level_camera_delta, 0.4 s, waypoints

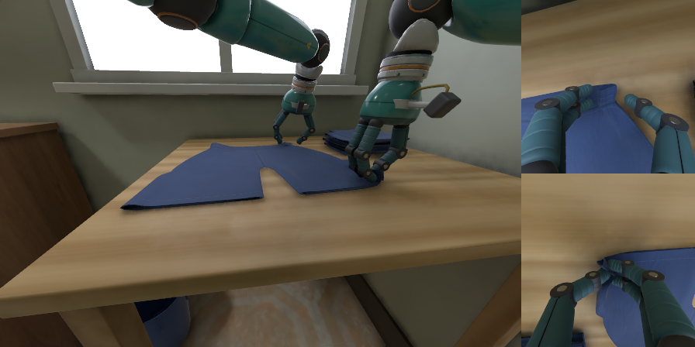R 200 120 292, -5 100 0, -98 -5 -19, 0, tips 0 -5 141, 12 7 144, -12 7 144. L 93 110 553, -11 93 36, 99 14 -6, 44, tips 0 32 144, 12 -29 148, -12 -29 148. Base. Head 13 23. Camera 908, 0 38 92, 100 0 0

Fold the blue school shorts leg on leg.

R500500500500500500501t500522486i500481490m500480489 L500508499500500500499t500498501i500500499m500500499
